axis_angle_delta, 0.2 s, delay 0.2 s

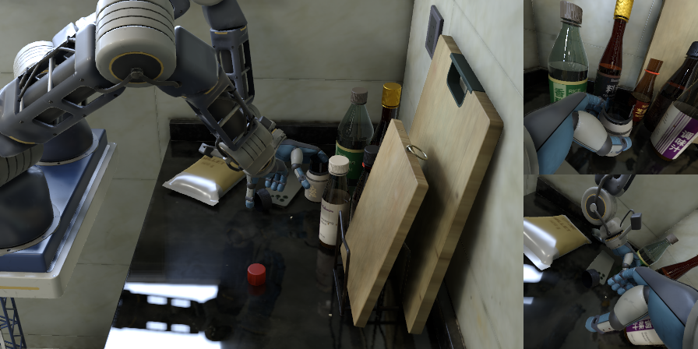R 622 54 91, -9 9 -99, 51 86 3, 62, tips 13 2 105, 17 77 105, 4 77 106, -10 77 102. L 741 140 67, 39 -79 -47, -90 -44 0, 45, tips 12 -11 104, 18 -67 105, 4 -70 105, -10 -69 102. Camera 654 -1010 807, -2 84 -54, 100 3 1

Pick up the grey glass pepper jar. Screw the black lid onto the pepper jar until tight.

right position: 0.7 2.2 -1.4; rotation: 0.12 0.24 -0.96 15.9; gripper: 6.2; thumb: 0.0 0.0 0.0; index: 0.0 -0.1 0.0; middle: 0.0 0.0 0.0; ring: 0.0 0.0 0.0
left position: 0.0 0.0 0.0; gripper: 3.0; thumb: 0.3 -3.6 -1.2; index: -0.1 2.3 -0.6; middle: 0.0 1.1 -0.2; ring: 0.1 0.6 -0.1
